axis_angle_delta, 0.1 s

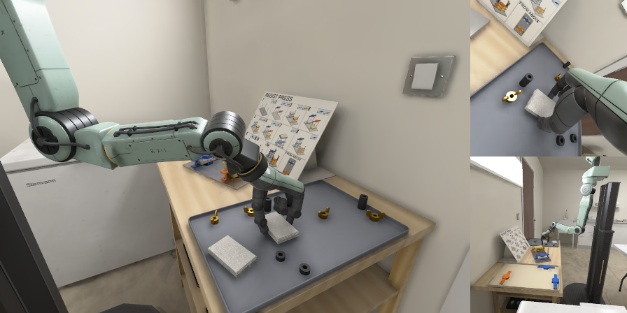R 516 -240 28, 0 -10 -99, 100 -1 0, 32, tips 19 21 148, 20 92 150, 8 53 78, -13 50 70. Base. Camera 247 -593 373, 39 84 -37, 90 -42 -2

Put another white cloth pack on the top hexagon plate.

position: -0.1 1.4 3.9; rotation: -0.01 -0.02 1.00 4.5; gripper: 1.7; thumb: 0.2 2.3 -0.4; index: 0.3 -2.4 -0.5; middle: 0.0 0.0 -0.1; ring: 0.0 0.1 -0.1
base: 0.0 0.0 0.0
